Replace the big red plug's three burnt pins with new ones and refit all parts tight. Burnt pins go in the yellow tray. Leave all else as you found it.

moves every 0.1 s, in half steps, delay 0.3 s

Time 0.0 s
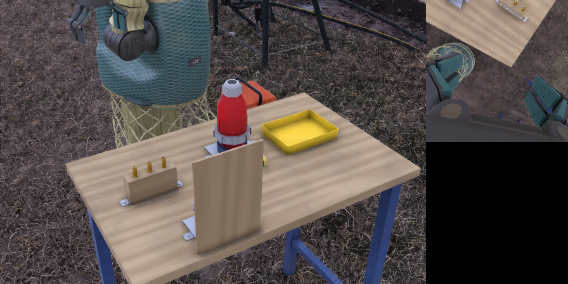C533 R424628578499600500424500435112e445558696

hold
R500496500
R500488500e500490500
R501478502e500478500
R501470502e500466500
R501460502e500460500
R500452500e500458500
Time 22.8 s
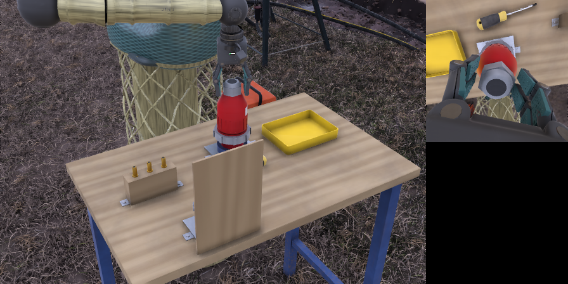C533 R511673586500600500400500498065e391604572

hold
R503500501500492500500
R503500501500458500500
R503500501499420498500e497508499
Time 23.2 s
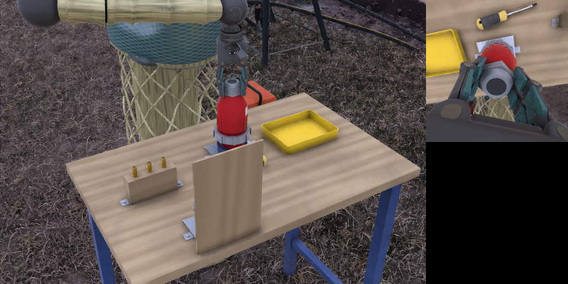C533 R510673586500600500400500498050e391604572

R503500501499404498500
R503500501499400498500e499512498
R503500501499400498500e497516497
R503500501499400498500
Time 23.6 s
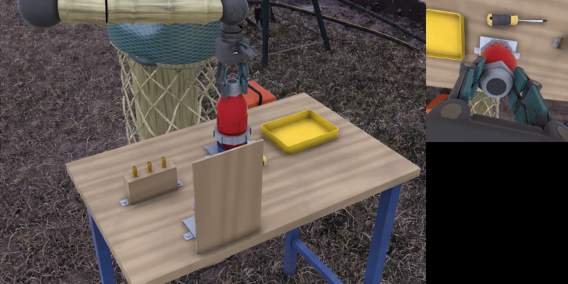C533 R511673586500600500413500450050e391605571

R503500501499400498500e499512498
R503500501499400498500
R501500502499400498500e495516498
R501500502501400497500
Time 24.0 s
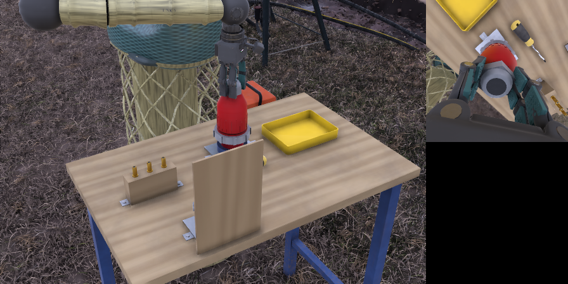C533 R511673586499600500462500407050e392606571

R501500502501400497500e497512499
R500500500501400497500
R500500500501400497500e496512500
R500500500501400497500
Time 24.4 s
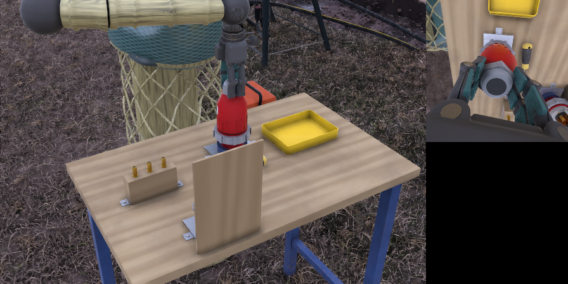C533 R511673586499600500536500407050e392609570

R500500500501400497500e496512500
R500500500501400497500
R499500498501400497500e494512501
R499500498501400497500e491518500
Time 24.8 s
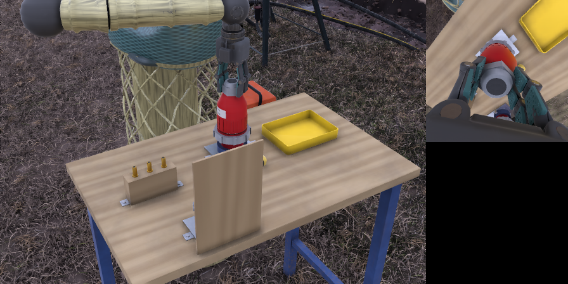C533 R511673587499600500594501466050e392611570

R499500498502400499500
R501500497502400499500e497512499
R501500497502400499500
R501500497502400499500e496510500
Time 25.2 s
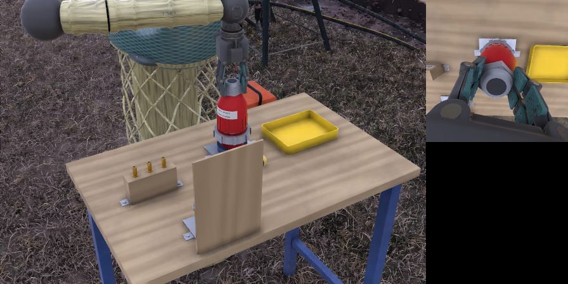C533 R510673587499600499591501541050e392613570

R501500497502408499500
R501500497502442499500
hold
R502500499
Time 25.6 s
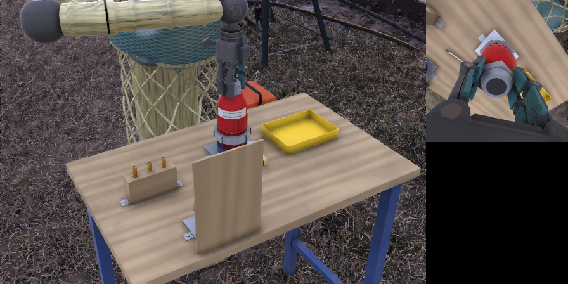C533 R510673587499600499548501588050e391614570

hold
R502500499500500500500
hold
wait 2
R502500499500502500518
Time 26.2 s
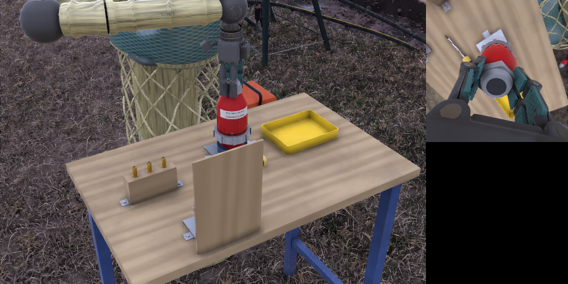C533 R510673587499600499531501595050e391614570

hold
hold
R499500503500500500500
R499500503500502500500
R501500502502534499500
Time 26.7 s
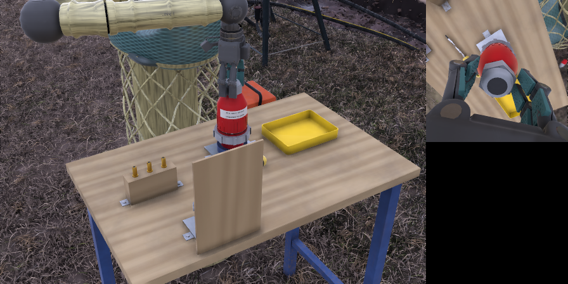C533 R510673586500600499532501595068e391614570

R503500501502576499500e498494501
R503498501503596501500e500496500
R503498501501600502500
R503498501500600500500e503492501
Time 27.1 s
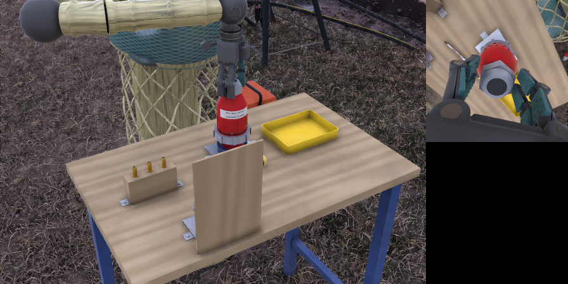C533 R510673586500600500557500582068e391613570

R503498501500600500500
R501502502500600500500e498494501
R503500501500600500500e500498500
R502500499501600502500
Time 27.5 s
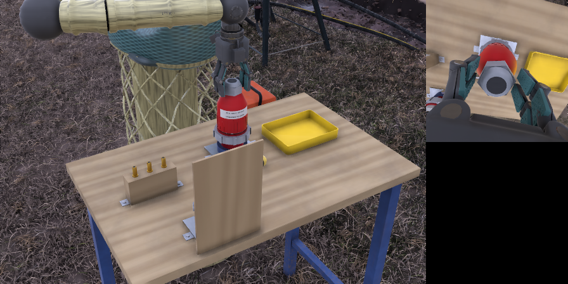C533 R511673587500600500595500530068e391612570

R502498499501598502500e503490501
R503498501500598500500
R503500501500600500500e498494501
R500500500500600500500
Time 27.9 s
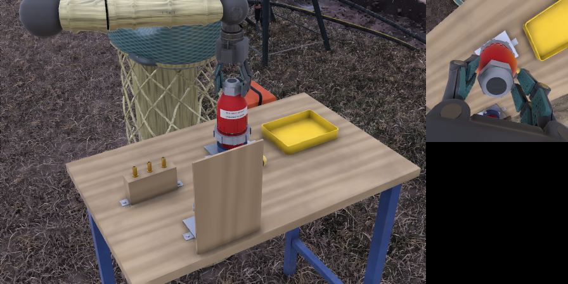C533 R511673586500600500585500448068e391610570

R500500500500600500500e496492502
R502498499500600500500
R502500499503600501500e503492501
R500498500503600501500e498496501
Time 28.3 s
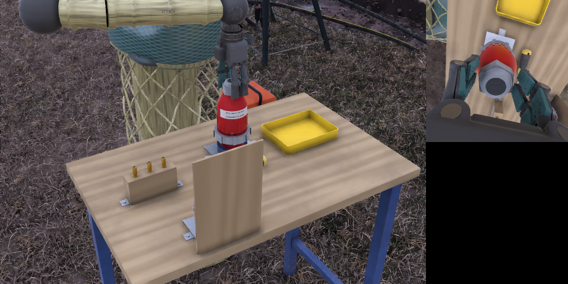C533 R511673586500600500535500406068e391608571

R500500500500600500500
R499500498500600500500e499490503
R500498500501600502500
R500498500501600502500e501490502
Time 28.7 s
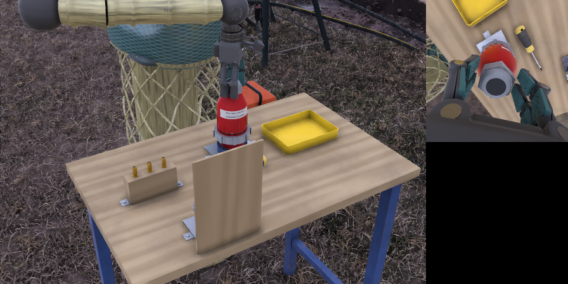C533 R511673586501600500453500412068e391606571

R500500500500600500500
R498502501500600500500e501496502
R499498503500598500500
R499498503500598500500e499490503
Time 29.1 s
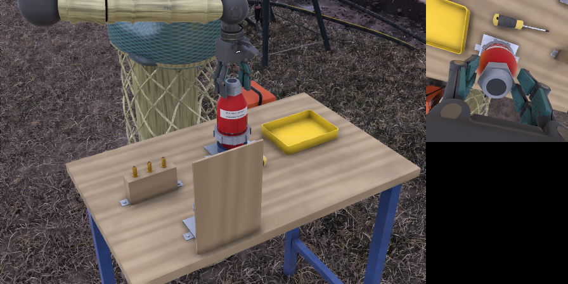C533 R511673586500600500408500460068e391604572

R501498502500600500500
R499500503503600501500e501490502
R499498503503588501500
R500500500500550500500
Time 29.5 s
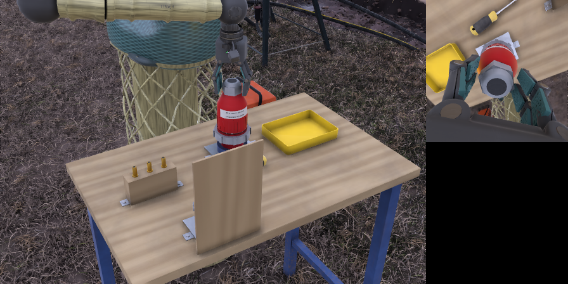C533 R510673586500600499406501534068e391602572

hold
R501500502
hold
R501500502500500500472
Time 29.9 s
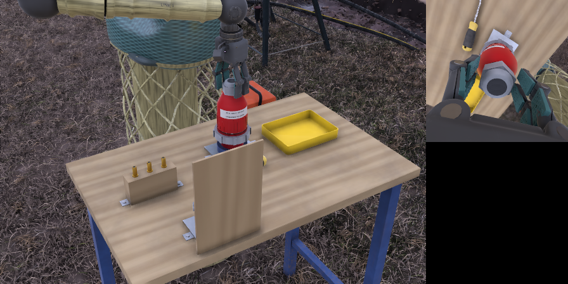C533 R510673586500600500434500575068e391599573

hold
hold
hold
R500500500500488500500e497508499
R502500499500450500500
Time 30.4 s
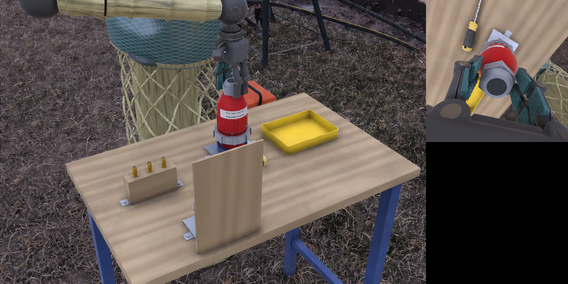C533 R510673586500600500434500575050e391599573

R502498499500416500500e501512497
R502498499500402500500
R502498499500400500500e498514496
R502498499499400498500
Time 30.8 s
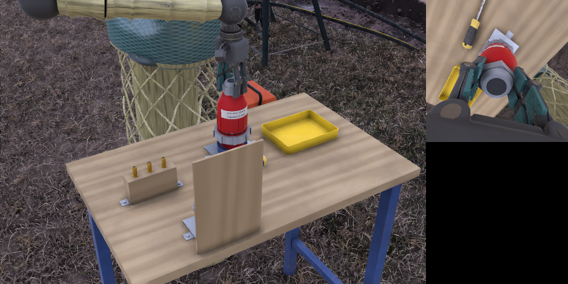C533 R510673586500600500423500563050e391600573

R502498499499400498500e501516497
R502498499499400498500
R502498499499400498500e499512498
R502498499499400498500
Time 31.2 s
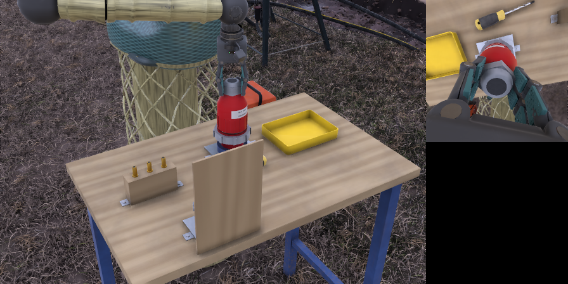C533 R510673586500600500401500484050e391603572

R502498499499400498500e499512498
R502498499499400498500
R502498499498400496500e496510500
R502498499500400496500e496514500
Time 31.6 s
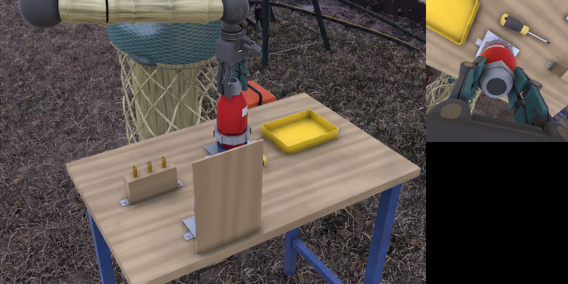C533 R511673586499600500440500420050e392605571

R502498499501402497500
R502498499501402497500e495516498
R502498499501400497500
R500498500501400497500e496512500
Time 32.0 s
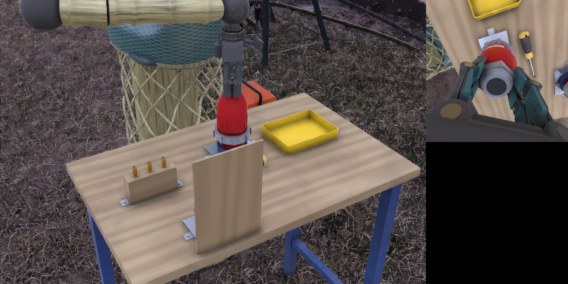C533 R511673586499600500502500400050e392607571

R500498500501400497500
R500498500501400497500e496512500
R500498500501400497500
R500498500501400497500e494510501
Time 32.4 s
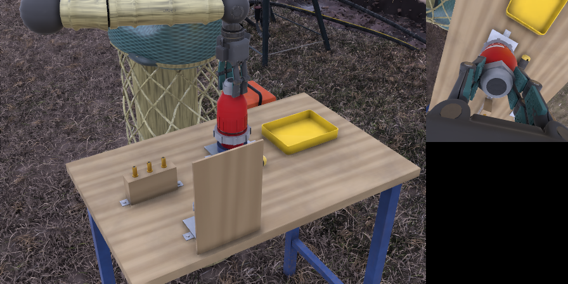C533 R511672587499600499576500435050e392609570

R500498500501400497500e496516500
R500498500502400499500
R500500500502400499500e496508500
R500500500502400499500
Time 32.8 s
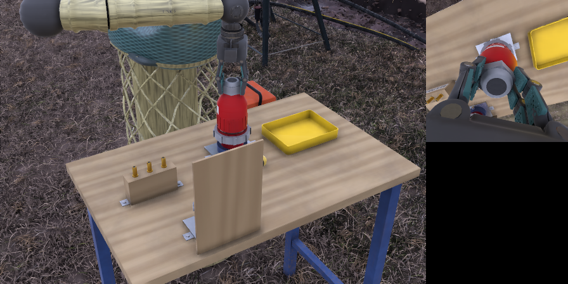C533 R510672587499600499600501496050e392611570

R502500499502400499500e497512499
R502500499502402499500
R502500499502428499500e497510499
R502500499502466499500
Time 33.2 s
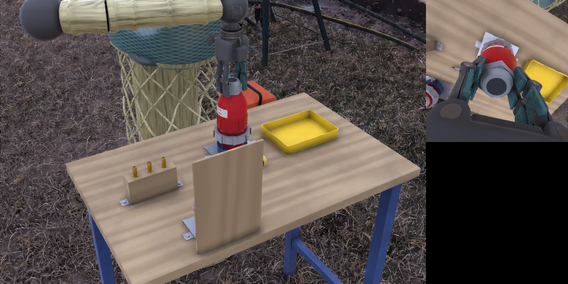C533 R510672587499600499575501566050e391612570

hold
hold
R500500500500500500500
hold
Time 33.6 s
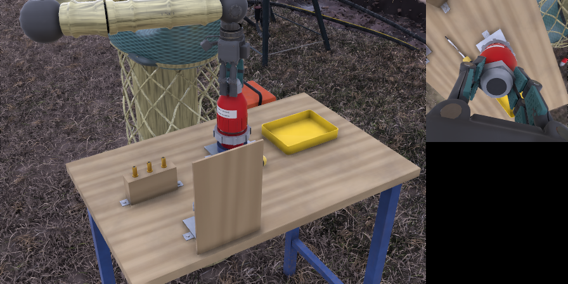C533 R510672586500600499532501595050e391614570

hold
hold
R500500500500500500500
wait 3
R500500500500500500518
hold
hold
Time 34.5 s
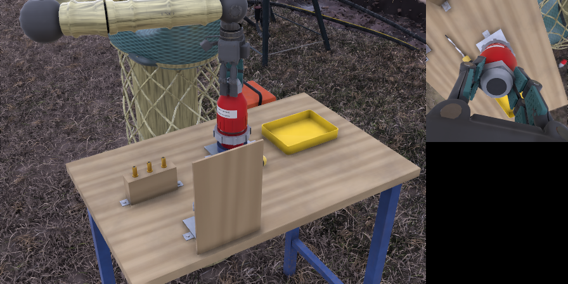C533 R510672586500600499531501595050e391614570

hold
R501500502500502500500
R501500502502532499500
R503498501503570501500e502498499
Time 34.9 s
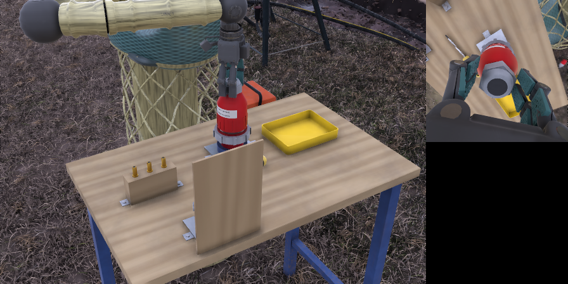C533 R510672586500600499531501595068e391614570

R503498501503590501500
R503500503500598500500e503492501
R503500501500600500500
R503498501500600500500e503492501
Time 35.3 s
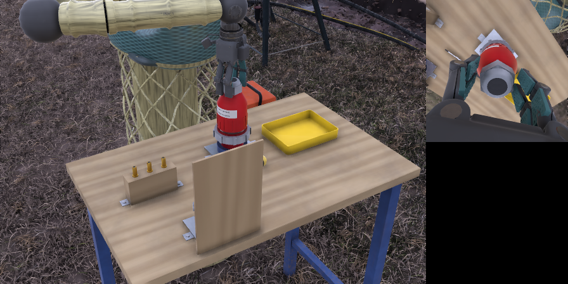C533 R510672586500600500562500579068e391614570

R503498501500600500500
R503500501501600502500e504492500
R502500499501600502500
R502500499500600500500e498496501
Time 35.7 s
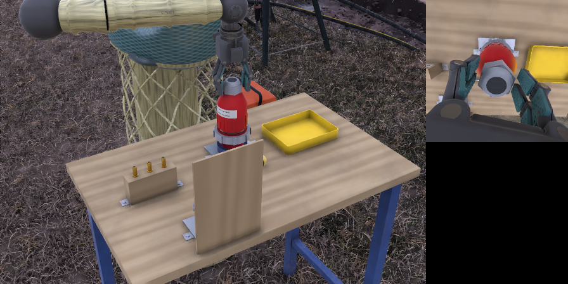C533 R511672587500600500600500506068e391611570

R502498499500600500500
R500500500500600500500e501492502
R502498499500600500500
R502500499501600502500e500494500
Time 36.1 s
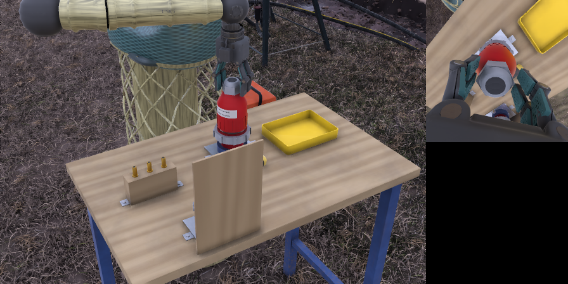C533 R511672586500600500582500443068e391610570

R500498500501600502500
R500500500500598500500e501492502
R500498500500598500500
R500500500502600499500e499492503
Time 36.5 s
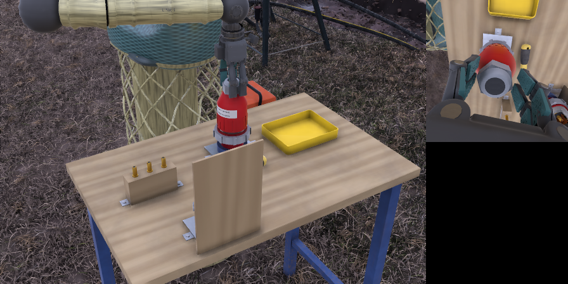C533 R511672586500600500520500402068e391608571

R500500500500600500500
R500500500501600502500e503492501
R500498500500600500500
R500500500500600500500e501492502
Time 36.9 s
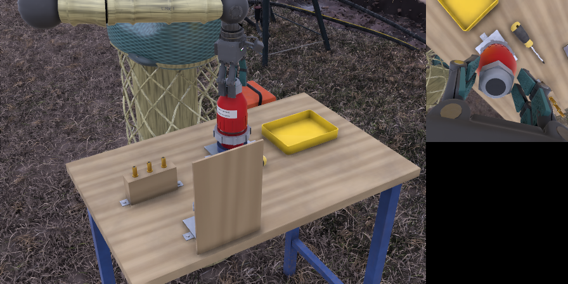C533 R511672586500600500447500415068e391605571

R498498501500600500500
R498500501502600499500e499494503
R499498503502600499500
R499500503501600502500e501490502
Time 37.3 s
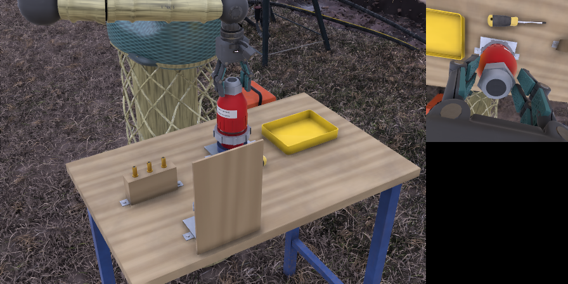C533 R511672586500600500403500475068e391603572

R501500502501600502500
R501500502500592500500e501490502
R501498502500556500500
R499500503500520500500
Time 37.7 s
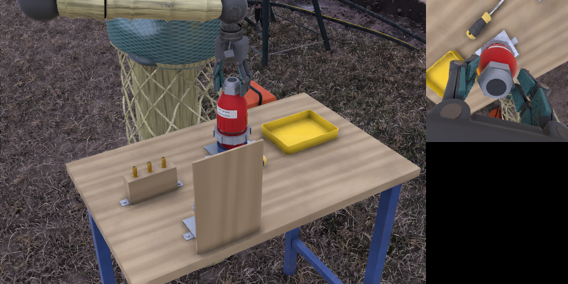C533 R510672586500600500412500548068e391601572

R500500500
hold
R501500502500498500472
R501500502
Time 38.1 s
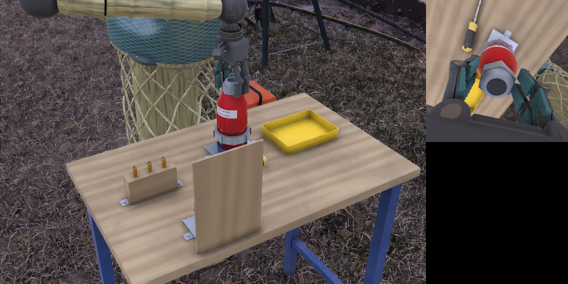C533 R510672586500600500435500576068e391599573

R501500502500500500500
hold
R502498499500494500500
R502498499500456500500e499508498
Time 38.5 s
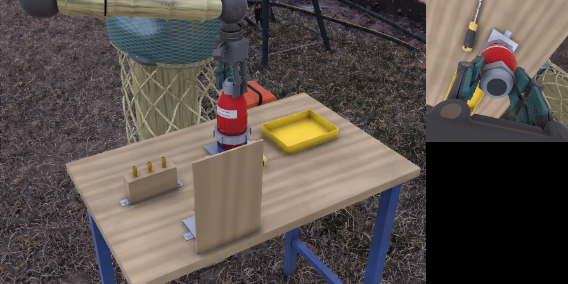C533 R510672586500600500434500575050e391599573

R502498499500418500500
R502498499500400500500e501512497
R502498499500396500500
R502498499499396498500e499514498
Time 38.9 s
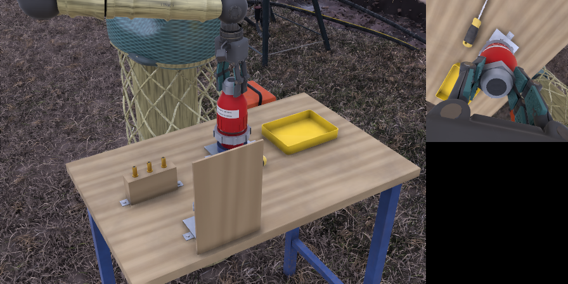C533 R510672586500600500419500559050e391600573

R502498499499398498500e497516497
R502498499499398498500
R502498499499398498500e499512498
R502498499499398498500
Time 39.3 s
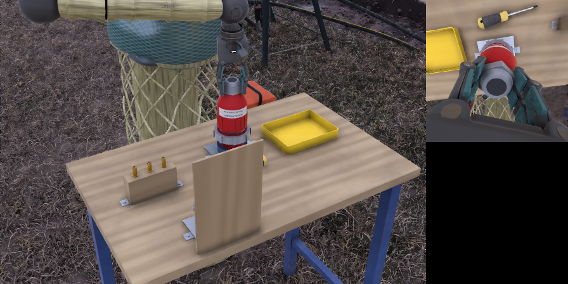C533 R510672586500600500401500485050e391602572

R502498499499396498500e495512498
R502498499499396498500e497516497
R502498499499398498500
R502498499501398497500e497512499
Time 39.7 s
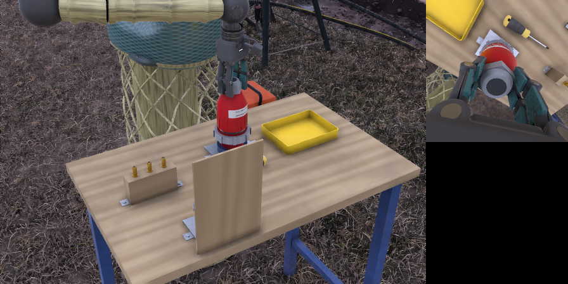C533 R511672586499600500440499420050e392604571

R502498499501396497500
R502498499501396497500e493512499
R502498499501398497500e495518498
R502498499501398497500
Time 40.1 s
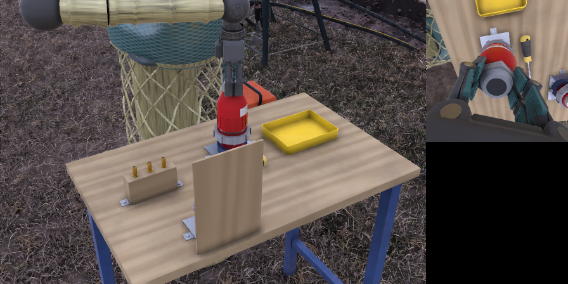C533 R511672586499600500514500401050e392607571

R502498499501396497500e496510500
R502498499501396497500
R502498499501398497500e496512500
R501498497501398497500
